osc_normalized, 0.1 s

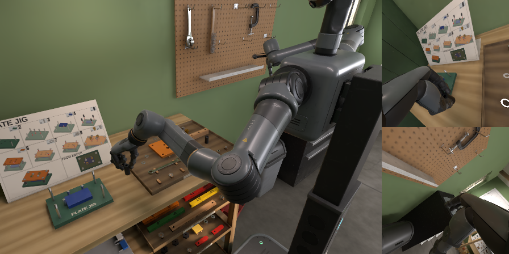R 474 -470 306, -5 -36 -93, 49 -82 29, 96, tips 17 -13 122, 29 106 123, 6 107 125, -18 107 121. L 437 531 138, -1 0 -100, -76 -65 0, 11, tips 17 -32 123, 24 -58 125, 6 -60 124, -13 -42 57. Base. Camera -226 828 687, 64 -59 -49, -67 -74 1

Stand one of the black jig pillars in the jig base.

[0.000, 0.000, 0.000, 0.000, 0.000, 0.000, -1.00, 0.000, 0.000, 0.000, 0.000, 0.000, 0.000, 0.000, 0.000, 0.000, 0.000, 0.000, 0.000, 0.028, 0.118, 0.007, 0.005, -0.001, 0.031, 1.00, 0.000, 0.000, 0.000, 0.000, 0.000, 0.000, 0.000, 0.000, 0.000, 0.000, 0.000, 0.000, 0.000, 0.000, 0.000]
